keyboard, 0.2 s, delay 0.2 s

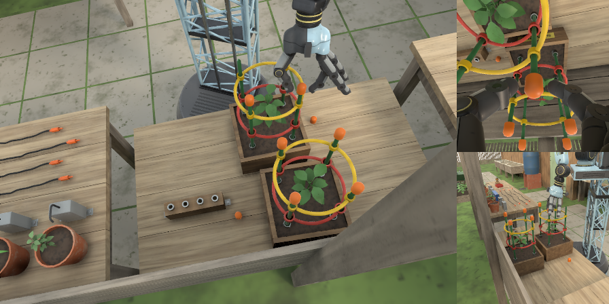R 126 721 529, -3 94 -34, 100 0 -7, 40, tips 0 -32 175, 30 118 162, 0 31 178, -30 115 165. Base. Camera 1158, -10 90 42, 99 11 0

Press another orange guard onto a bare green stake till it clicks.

> d1 r22 w5 ring 0 5 -4
